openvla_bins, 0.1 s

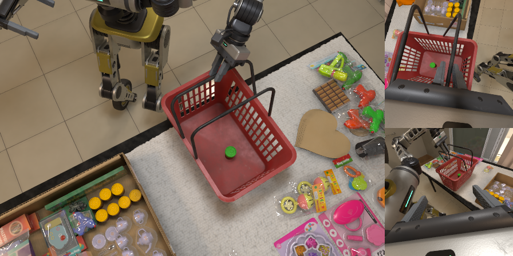R -418 -305 892, 87 34 35, -18 88 -43, 110. L 70 -158 957, -36 69 63, -50 -71 49, 18. Camera 1241, 0 -34 -94

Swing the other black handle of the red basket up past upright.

128 128 128 128 128 128 255 135 137 120 117 134 126 66
